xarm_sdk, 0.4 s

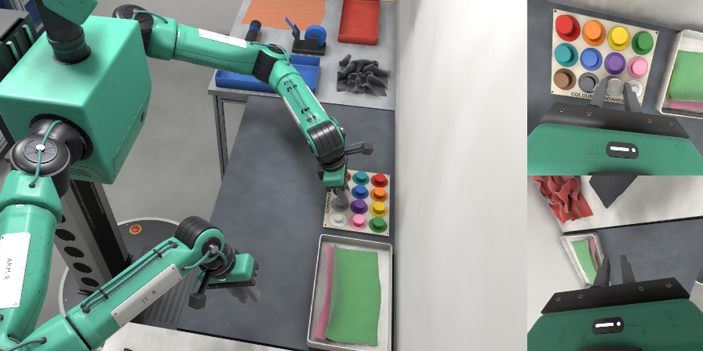R 512 -340 151, 42 0 -91, -91 -1 -42, 20. L 691 48 64, 34 1 -94, 0 -100 0, 31. Base. Camera 637 -818 1092, -13 65 -75, 98 19 0
right.set_servo_cartesian([511.6, -339.5, 151.2, -154.9, 0.0, -89.3])
right.set_gripper_position(154)
left.set_servo_cartesian([691.0, 47.9, 64.5, -179.7, -20.1, 0.1])
left.set_gripper_position(242)
base.move(0.0, 0.0, 0.0)

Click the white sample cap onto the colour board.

right.set_servo_cartesian([511.5, -339.4, 151.3, -154.9, 0.0, -89.3])
left.set_servo_cartesian([683.9, 6.9, 50.1, -179.8, -20.1, 0.1])
left.set_gripper_position(195)
base.move(0.1, 0.1, 0.0)
